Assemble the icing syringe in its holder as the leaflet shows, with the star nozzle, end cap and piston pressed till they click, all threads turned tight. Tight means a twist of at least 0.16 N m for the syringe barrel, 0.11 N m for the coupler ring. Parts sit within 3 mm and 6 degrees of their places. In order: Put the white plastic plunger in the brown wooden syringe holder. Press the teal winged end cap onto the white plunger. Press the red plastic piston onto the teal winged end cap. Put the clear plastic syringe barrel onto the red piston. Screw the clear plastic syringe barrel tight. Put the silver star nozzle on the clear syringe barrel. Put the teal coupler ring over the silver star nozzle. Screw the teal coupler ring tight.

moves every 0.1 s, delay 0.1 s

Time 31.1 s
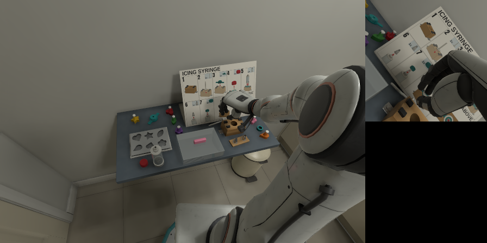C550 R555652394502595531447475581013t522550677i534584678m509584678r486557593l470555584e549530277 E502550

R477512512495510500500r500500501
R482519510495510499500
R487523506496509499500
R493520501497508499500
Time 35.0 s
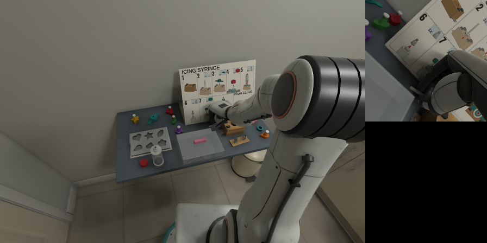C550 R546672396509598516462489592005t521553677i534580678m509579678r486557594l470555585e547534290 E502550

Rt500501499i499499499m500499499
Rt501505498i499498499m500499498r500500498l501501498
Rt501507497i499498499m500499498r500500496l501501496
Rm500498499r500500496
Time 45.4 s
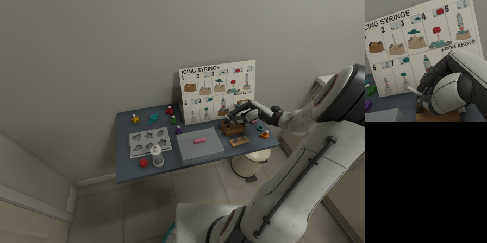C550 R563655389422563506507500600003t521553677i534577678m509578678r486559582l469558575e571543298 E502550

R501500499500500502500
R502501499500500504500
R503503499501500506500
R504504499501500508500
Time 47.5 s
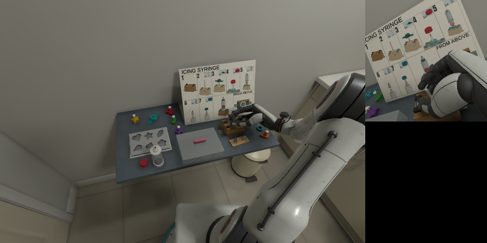C550 R566657389412547507507500600021t521545677i534587678m509587678r486558586l470556579e580551304 E502550

Rr500499509
Rr500501507l500500502
Rr499503507l500500502
hold
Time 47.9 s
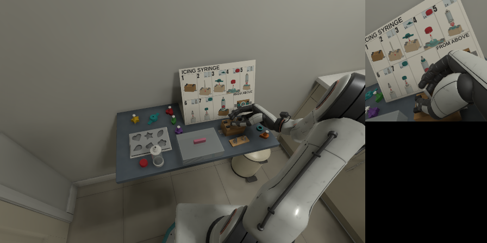C550 R566657389412547507507500600022t521545677i534588678m509588678r486555595l469557582e580551304 E502550

Rl501499501
Rr500501502l501499501
Rr500501501l501499501
R497495499t500495500i499505500m500506500
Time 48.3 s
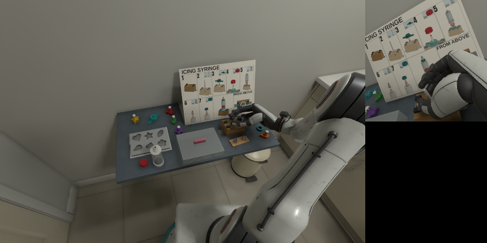C550 R566657390412548507507500600022t521545677i534588678m509588678r486557598l470556584e580550303 E502550

R498483499t500489500i499511500m500511500r500501500
R499471499t500485500i500515500m500515500r500500498
R499466499501500500500m500511500r500500497
R492463500504499497500
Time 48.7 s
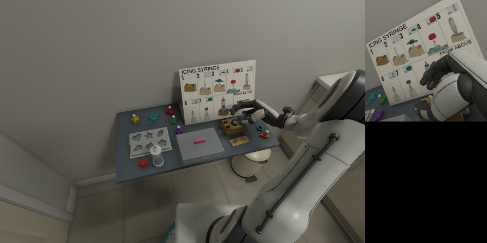C550 R565647389412547507508500600051t521531677i534603678m509603678r486558596l470555584e575545299 E502550

R481458503509497493500r500499498
R468460505513496490500t501499500r500499498
R458466507514495489500
R451473508514495489500
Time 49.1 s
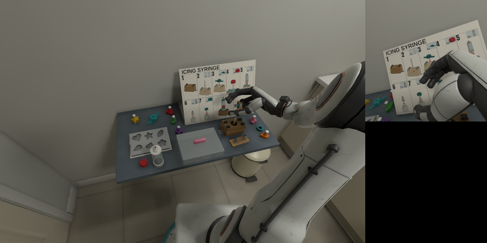C550 R556632391418556511502485599054t521529677i534604678m509605678r486557594l470555584e566538292 E502550

R449479509514495489500
R447483509514494489500
R446486509513494488500
R445490509512494488500
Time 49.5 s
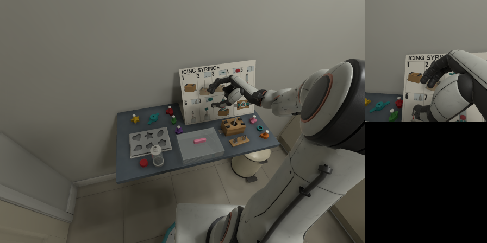C550 R534624396428567516489466593054t521529677i534604678m509605678r486557594l470555584e553532283 E502550

R445493510513494488500
R446497510512494488500
R446499509512493488500
R444502509512493488500
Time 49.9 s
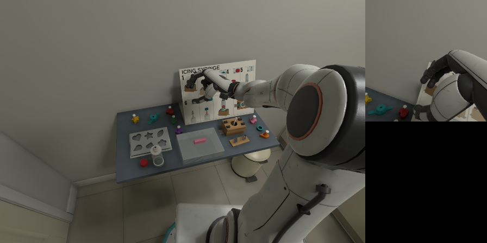C550 R507623401442578523469452582054t522529677i534604678m509605678r486557594l470555584e544530278 E502550

R445506509511493488500
R446510509511493487500
R446514509511492487500
R450519509510492487500
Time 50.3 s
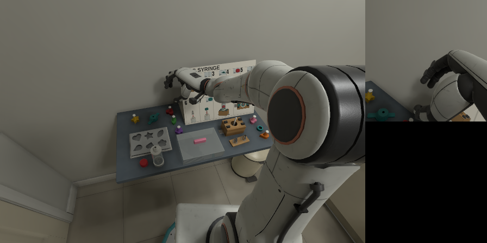C550 R486626405454584529453449572054t522529677i534604678m509605678r486557594l470555584e541531281 E502550

R452525508510492486500
R457532506510492486500
R463540505509492486500
R474542503508493488500
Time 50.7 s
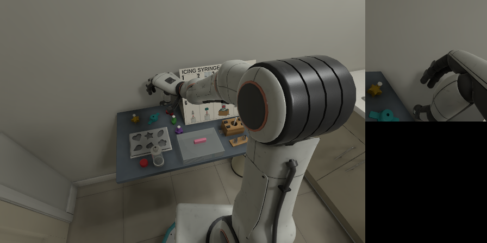C550 R467639409469588536433452557054t522529677i534604678m509605678r486557594l470555584e535534290 E502550

R485537501507494490500
R494526499504496493500
R500512499502498497500
hold
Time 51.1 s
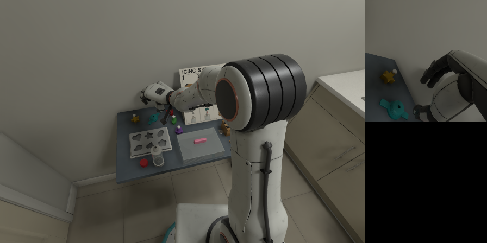C550 R461653409478588541423458548054t522529677i534604678m509605678r486557594l470555584e529539299 E502550

hold
R501499500
R499502499497500499500
R497507499493500497500
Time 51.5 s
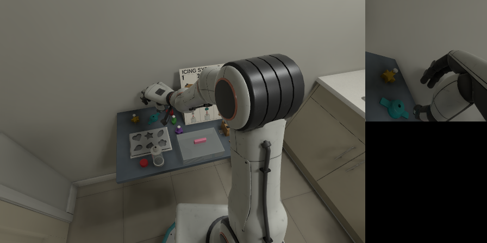C550 R461653410478589541423458548054t522529677i534604678m509605678r486557594l470555584e529539299 E502550

R496510499490500495500
R497511499488500494500
R498510500488500494500
R498510500489501494500
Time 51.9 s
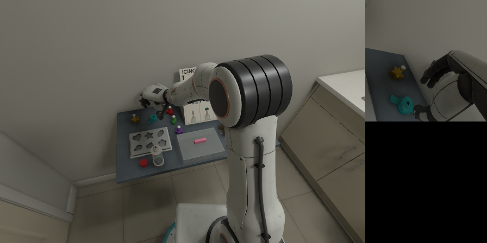C550 R460659409486596524420475554054t522529677i534604678m509605678r486557594l470555584e526541303 E502550

R497511500489501494500
R497510500490500494500
R498511500489500494500
R499513500488501494500
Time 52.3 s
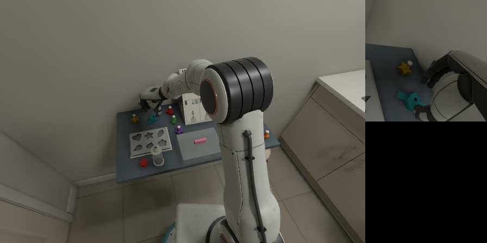C550 R458664408495600507418492557054t522529677i534604678m509605678r486557594l470555584e523546309 E502550

R501516501492501495500
R501518500
R501513498
hold
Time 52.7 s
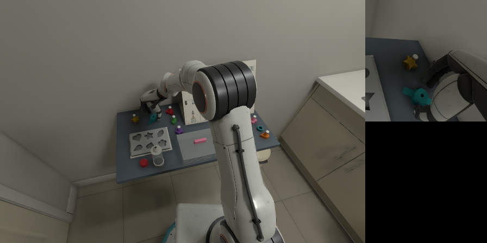C550 R459671408500600499419501558054t522529677i534604678m509605678r486557594l470555584e521549313 E502550

hold
hold
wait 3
R502498499
hold
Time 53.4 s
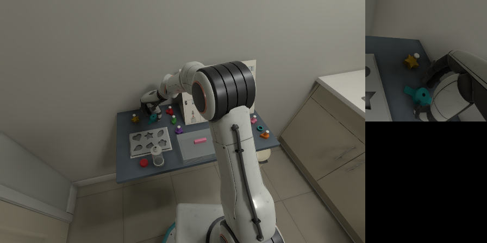C550 R459672408500600500419500558054t522529677i534604678m509605678r486557594l470555584e521550313 E502550

hold
hold
Rt500505500i500496500m500497500
Rt500506500i500495500m500496500
Ri500495500m500496500
